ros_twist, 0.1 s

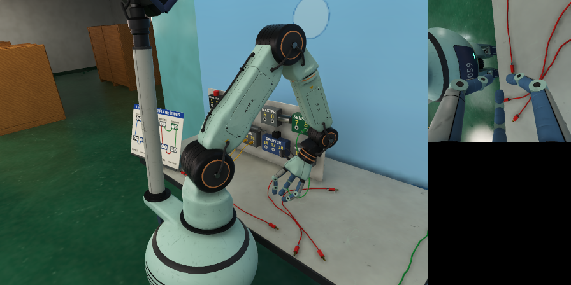R 278 -38 144, -46 30 -84, 63 -55 -54, 27, tips 0 -21 146, 19 11 147, -19 11 146. Base. Camera -413 -542 738, 57 71 -41, 76 -65 -7

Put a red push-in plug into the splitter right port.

twist: {linear: {x: -0.012, y: -0.147, z: -0.074}, angular: {x: 0.15, y: 0.16, z: 0.65}}
gripper: {position: 0.028}
thumb: {thumb_x: 0.000, thumb_y: 0.000, thumb_z: 0.000}
index: {index_x: 0.000, index_y: 0.000, index_z: 0.000}
middle: {middle_x: 0.000, middle_y: 0.000, middle_z: 0.000}
cmd_vel: {linear: {x: 0.000, y: 0.000}, angular: {z: 0.00}}
